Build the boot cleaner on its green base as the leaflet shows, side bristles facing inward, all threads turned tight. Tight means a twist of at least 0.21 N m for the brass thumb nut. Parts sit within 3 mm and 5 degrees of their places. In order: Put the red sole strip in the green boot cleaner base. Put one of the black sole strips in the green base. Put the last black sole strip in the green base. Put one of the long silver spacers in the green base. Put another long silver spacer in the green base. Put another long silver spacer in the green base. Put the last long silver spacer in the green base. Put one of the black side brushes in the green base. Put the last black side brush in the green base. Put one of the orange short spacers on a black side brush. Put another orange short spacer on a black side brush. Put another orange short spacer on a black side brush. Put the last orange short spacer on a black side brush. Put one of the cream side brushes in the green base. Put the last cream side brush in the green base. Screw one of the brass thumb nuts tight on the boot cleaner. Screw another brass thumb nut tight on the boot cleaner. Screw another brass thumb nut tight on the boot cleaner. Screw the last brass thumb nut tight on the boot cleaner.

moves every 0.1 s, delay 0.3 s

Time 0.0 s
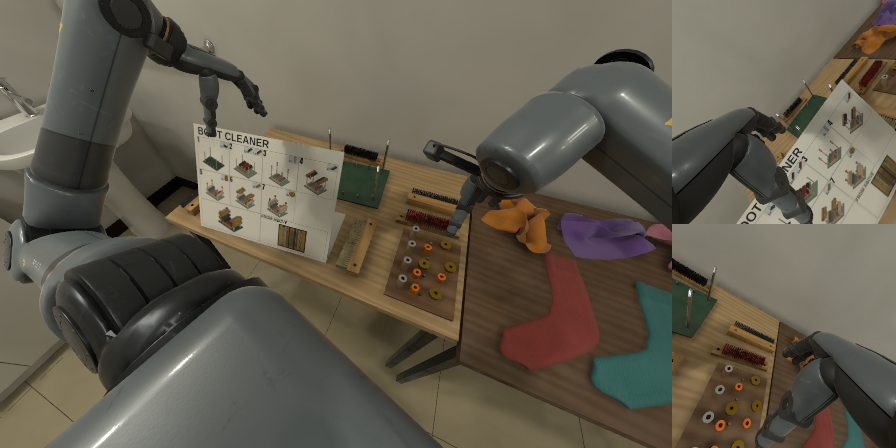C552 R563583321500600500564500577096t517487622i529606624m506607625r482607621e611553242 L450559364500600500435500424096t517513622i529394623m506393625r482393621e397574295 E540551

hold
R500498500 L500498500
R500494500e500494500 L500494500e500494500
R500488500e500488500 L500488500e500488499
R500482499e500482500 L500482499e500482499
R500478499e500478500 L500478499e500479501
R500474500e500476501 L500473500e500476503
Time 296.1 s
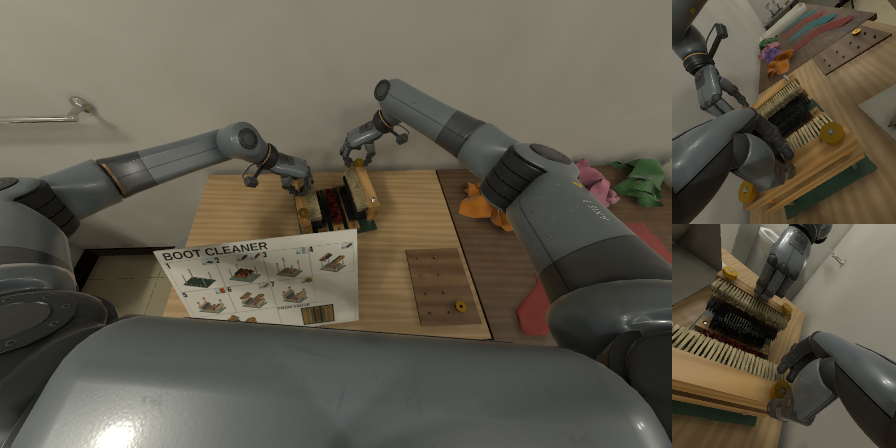C561 R519635384500600500400500505038t516517624i526573625m506570624r487540567e574567306 L477634354502600500403502474002t517463623i524444624m506445624r487460566e394567289 E504560

R475501516t502516499 L499509499t501500500i500498501m500498501r500500497
R483500520t500525499 L498509500r500500497
R493495526502499501500t493531498e448491505 Lr500499498
R502500521501498501500t487533497e441489502 L498511501
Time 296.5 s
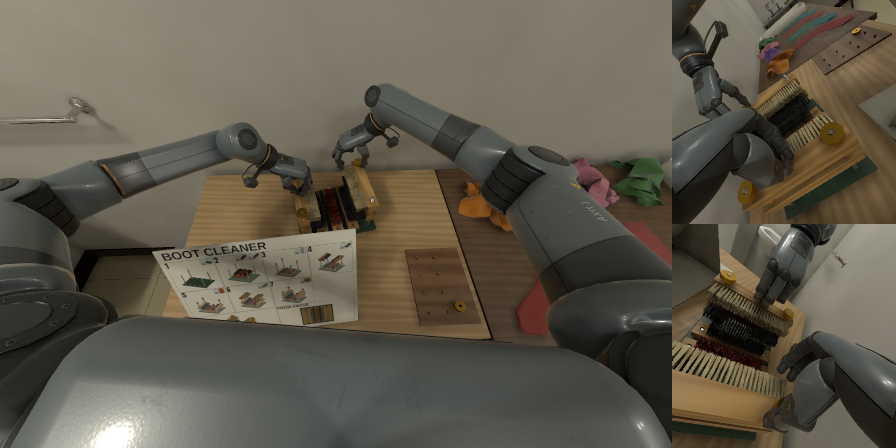C561 R512636382501600500400501505053t518503624i526573625m506572625r487540567e571568307 L476634354502600501403502474000t516458622i524446623m506449622r487459562e392567290 E504560

R510504509t486526496e471496501 Lt500499500r500499499
R515504500t485522495e520513498 L494512499t499505502i500499501m500496502r500500501
R519502496501499500500t486516496 L495513499m500497502r500502507
R516502490t486509497 L498513500
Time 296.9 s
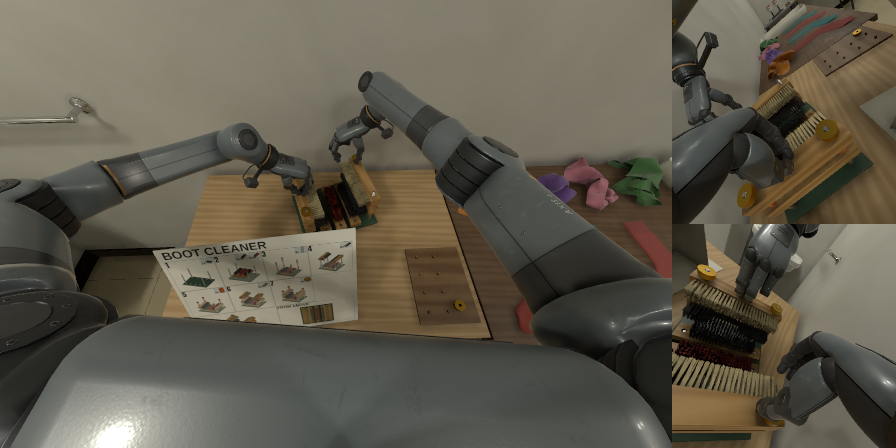C561 R511635390500600500400500507040t529517624i526573625m506573625r487540567e551565309 L477634355503600501403503474000t517458622i524444624m506447623r487459559e393567290 E504560

R508501487t488500499 L498513500499501502500t500503501i500503500r500500506
R496501485t492494501 L497513500
R486501488t497489502 L497512500t500502501m500499500
R481501495t504486503 Lt500502501
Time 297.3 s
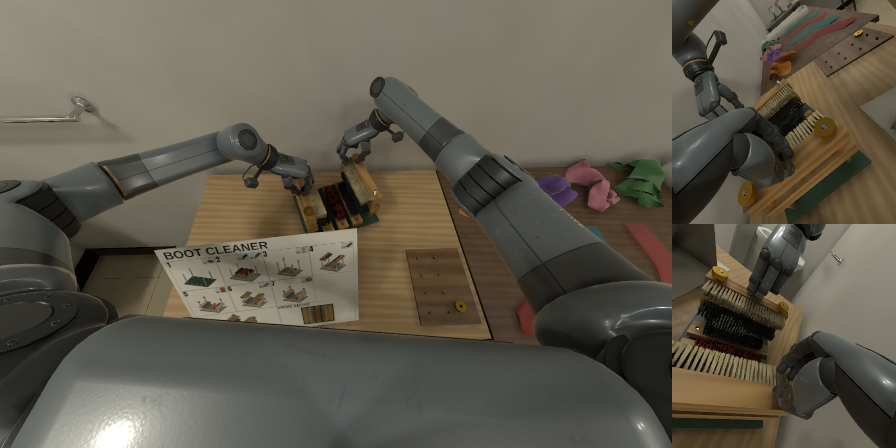C561 R517636386500600500400500506018t517538620i526573625m506573625r487540567e566574306 L477634355504600501404504474001t517461623i524442625m506444625r487460564e393568290 E504560

R479501506t506488503 Lt500503501
R482502515t506492502 L497512500
R491501520 L497511500
R500501522
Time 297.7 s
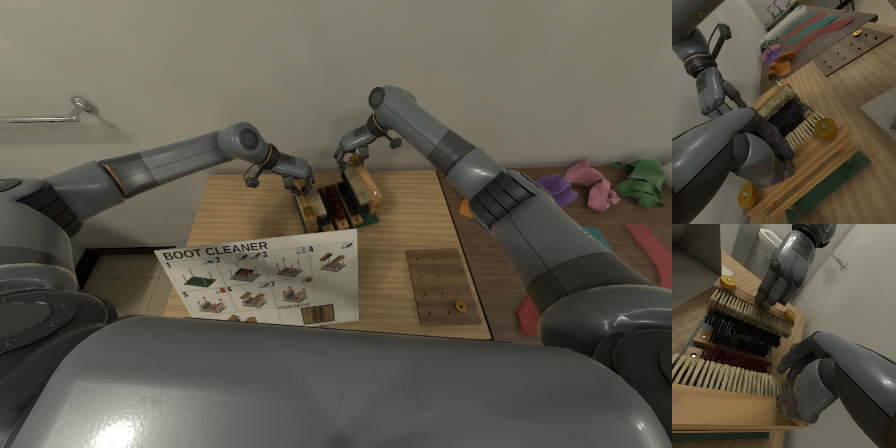C561 R514636381500600500400500505028t511529622i526573625m506573625r487540567e572578303 L477634355503600501403503475002t517462623i524443625m506443625r487459567e393568290 E504560

R508501516
R517502511t495498500 L496511500
R524502507t493495500 Lt500504501i500501499
R527502500t491489501 L497512500
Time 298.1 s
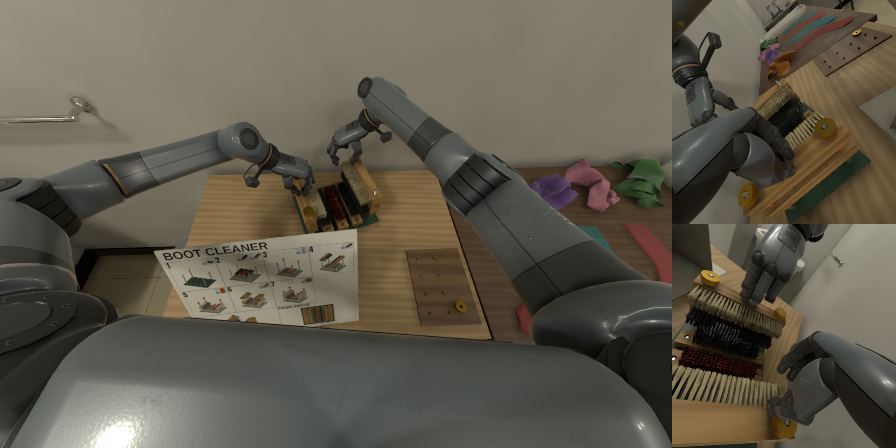C561 R509635388499600500400499505034t521522624i526573625m506573625r487540567e556570307 L477634355503600501403503475002t517462624i524444625m506443625r487459567e394567290 E504560

R523502492t486486501 Lt500501500
R510502485t488489501 Lt500499499
R495502482t496497500e528513490 Lt500497499i500501500
R485501486t502502500 Lt500495499
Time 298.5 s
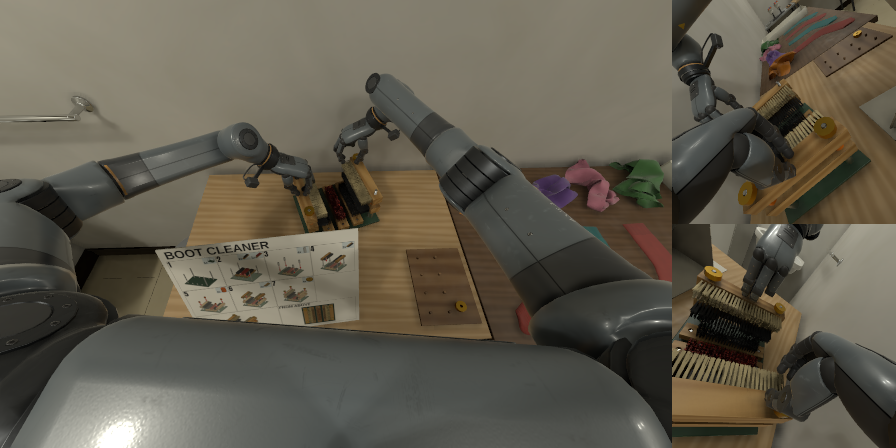C561 R516635389500600500400500506031t524526623i526573625m506573625r487540567e561571307 L478634355504600501403504474006t517465624i524442625m506443625r487459567e394568290 E504560

R480501495t504505500 Lt500494499
R476502503 Lt500494499i500500501
R476501512t507514500 Lt500493499
R482500521t507522499 L495511499t501492498
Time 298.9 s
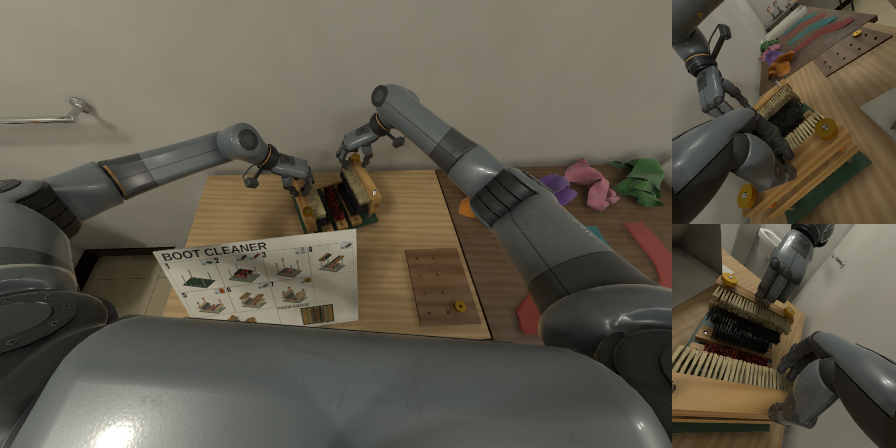C561 R516636382500600501400500505043t512514624i526573625m506573625r487540567e573577303 L477634354504600501403504474006t517467624i524444624m506444624r487459567e393568290 E504560

R491500522t506529499 Lt501491498i500498501m500498501
R503501516t505532498 Lt501490497i500497501
R511500508t503533496 Lt501490497
R513501500t500532495
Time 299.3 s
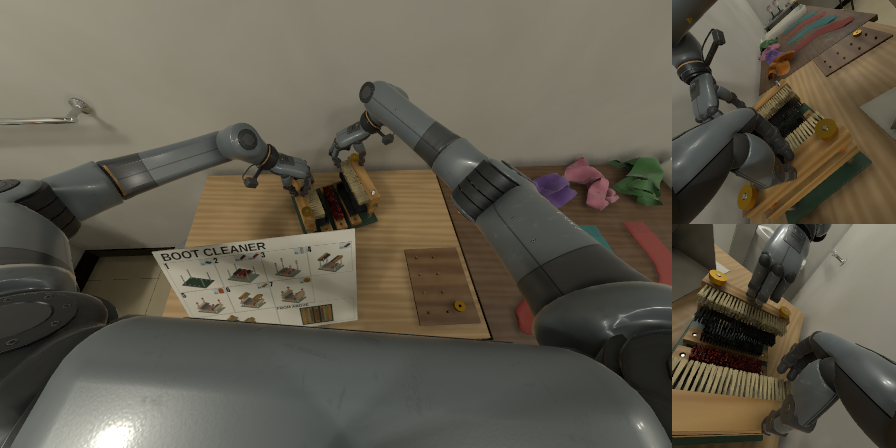C561 R510636386501600500400501505056t515501624i526573625m506573625r487540567e560573307 L476634355503600501403503474006t516467625i524445624m506444624r487459567e392568289 E504560

R512501494500500501500t499527494 Lt501493497
R507501487t500522494 Lm500501500
R499501482t502516495e538517488 L497512500t500497499
R489501481t504511497 L496511499t499504502i500498500
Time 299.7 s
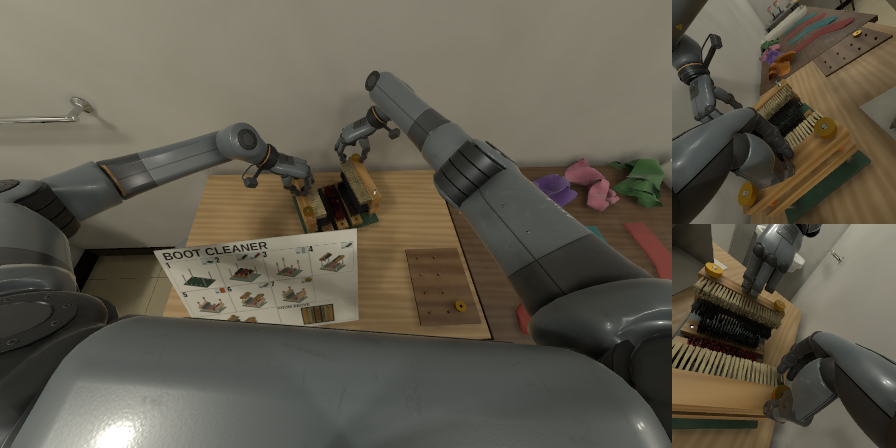C561 R516635390500600500400500505037t520519624i526573625m506573625r487540567e557569308 L477634354504600501403504474003t517462623i524442625m506442625r487459567e393567289 E504560

R479501485t506510498 Lt499505502m500499500
R472501493t509511498 Lt500504501
R471501495 Lt500505502i500497501
R480501491t514522497 Lt500506502m500498501
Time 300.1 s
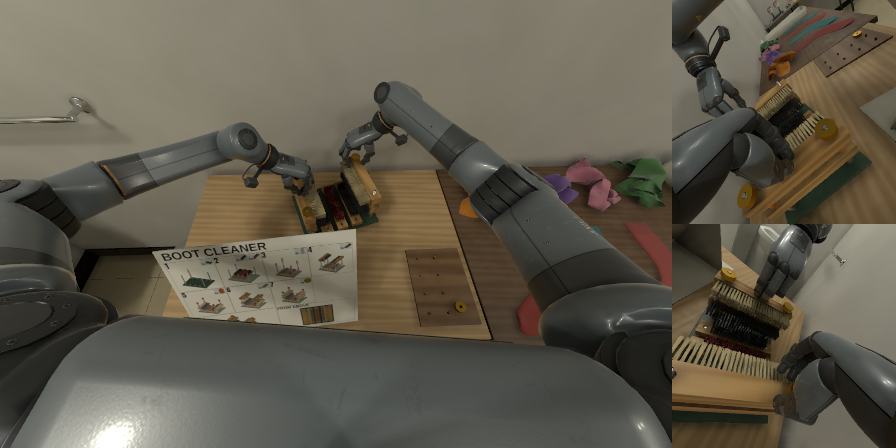C561 R518635383501600501400501505031t512526622i526573625m506573625r487540567e572576303 L477634354504600501403504475000t517459622i524445624m506444624r487459567e392568289 E504560

R492501487t515529496 Lt500507502i500496501
R505500489t518533495 L495510498t499508502i500496501
R514500498t519535494
R513501510t517532493 Lt498509503i500496502
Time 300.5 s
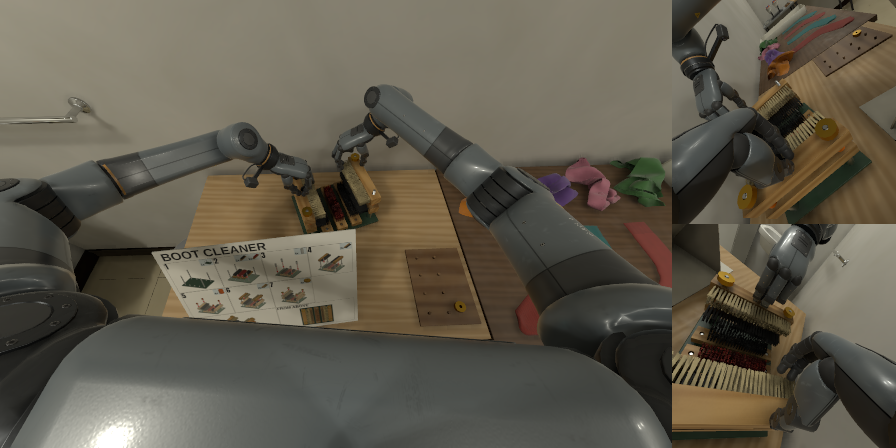C561 R513636381501600501400501505049t507508623i526573625m506573625r487540567e571577303 L477634354503600500403503475000t518459622i524445624m506444624r487459567e392567289 E504560

R508501516t513526493 Lt498510503
R501501511t508519494 Lt498511503
R498500506t504515495 L495511499t498512502
R497500503t503512496m500495499
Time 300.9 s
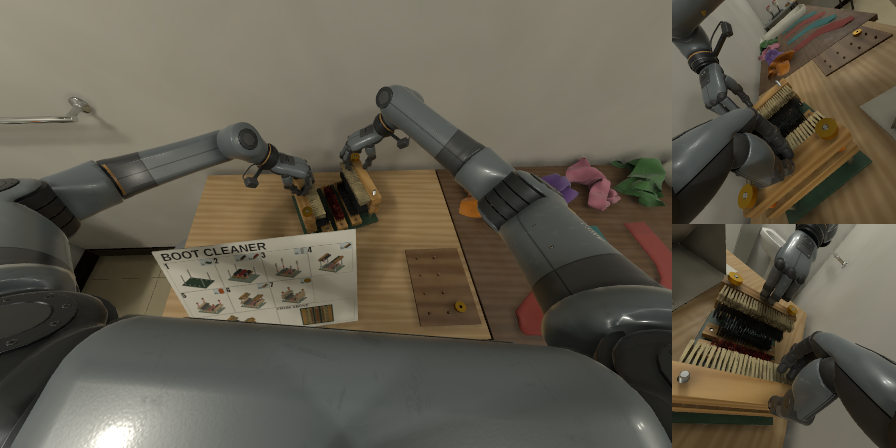C561 R520636381501600501400501505030t520526623i526573625m506573625r487540567e574577302 L477634354503600501403503475000t518459622i524444624m506443624r487459567e392567289 E504560

Rt501510497 Lt498512502m500501500
Rt500508498m500494499
Rt499506498m500493498
Rt497505499m500493498e496506498
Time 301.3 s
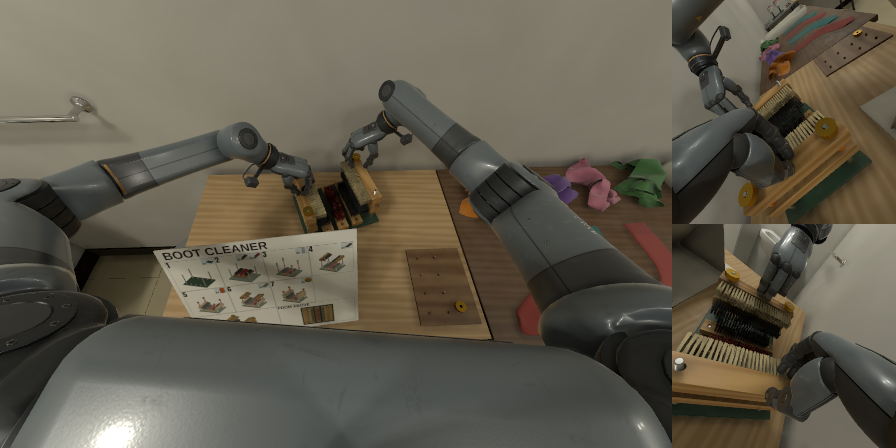C561 R521636384500600500400500504029t526530622i526573625m506577625r487540567e571575304 L477634355503600501403503474002t517462623i524443625m506443625r487459567e393567290 E504560

R497501504t496504499m500493498 Lt498511502
R493500511t495502499m500493498e480498504
R489500518t494501499e464486511
R486501518t494499500m500494499e453471515
